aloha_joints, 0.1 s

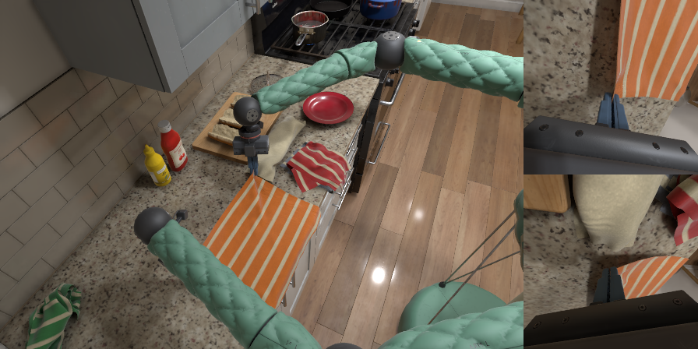R joints 87 23 -93 71 107 -76 118, 934 -15 511, -12 32 -94, -96 -28 3, 2. L joints 76 34 -69 59 78 -104 -75, 981 356 510, -18 -2 -98, -97 14 17, 2. Torso joints 716. Base. Camera 594 642 1366, 28 -58 -76, -94 -34 -8
[1.333, 0.590, -1.199, 1.030, 1.364, -1.811, -1.309, 0.02, 1.524, 0.410, -1.626, 1.234, 1.870, -1.325, 2.068, 0.02, 0.716, 0.000, 0.000, 0.000]

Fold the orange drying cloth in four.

[1.318, 0.631, -1.184, 1.107, 1.367, -1.798, -1.279, 0.00, 1.531, 0.437, -1.629, 1.303, 1.839, -1.294, 2.092, 0.00, 0.716, 0.000, 0.000, 0.000]
